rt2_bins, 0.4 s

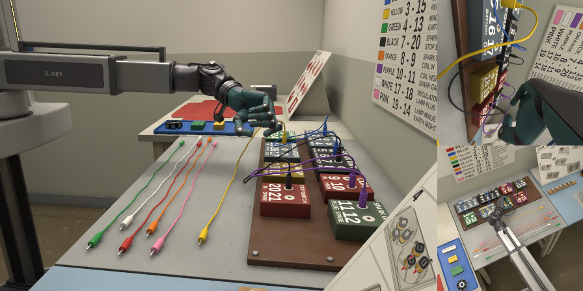R 774 -80 119, 11 -89 -44, 99 14 -2, 6, tips 18 30 104, 18 66 105, 6 36 86, -9 31 79, -18 32 70. Base. Camera 829 -762 314, -19 93 -30, 98 20 -2

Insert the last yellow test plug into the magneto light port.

0 106 60 119 138 127 121 237 128 128 128 128 128 128 128 128 128 128 128 128 128 128 128 128 128 128
